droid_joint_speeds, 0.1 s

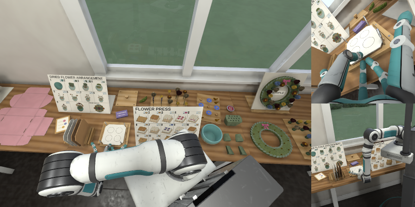R joints -70 74 102 -74 71 -3, 398 261 43, 77 -53 -34, -28 20 -94, 12, tips 0 -14 146, 107 -35 134, 8 12 147, -9 11 147, -108 -35 134. Torso joints 807. Base. Camera 3 153 942, 49 -30 -82, -52 -86 0

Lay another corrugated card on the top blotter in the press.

[-0.02, 0.01, -0.01, 0.02, 0.00, 0.00, 0.92, 0.000, 0.000, 0.000, 0.000, 0.000, 0.000, 0.000, 0.000, 0.000, 0.000, 0.000, 0.000, -0.012, 0.004, -0.001, 0.000, 0.000, 0.000, 0.00]
